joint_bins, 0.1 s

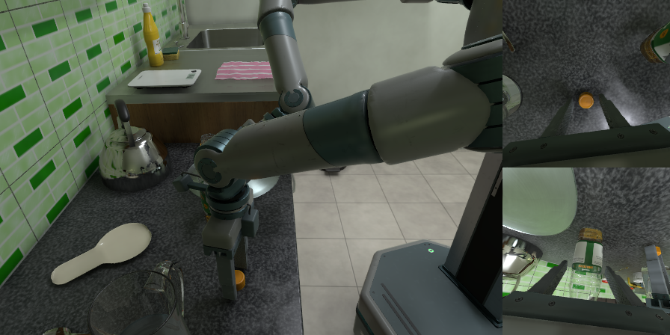R joints 92 22 -129 105 -164 62 -62, 741 -90 95, 80 9 -59, -11 99 0, 92. L joints 85 13 -115 59 -80 65 15, 738 106 19, 0 0 -100, -51 -86 0, 62. Torso joints 690. Camera 803 532 530, -20 -82 -53, -96 27 -4

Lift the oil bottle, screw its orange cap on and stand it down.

128 128 128 128 128 128 128 183 128 128 128 128 128 128 128 123 128
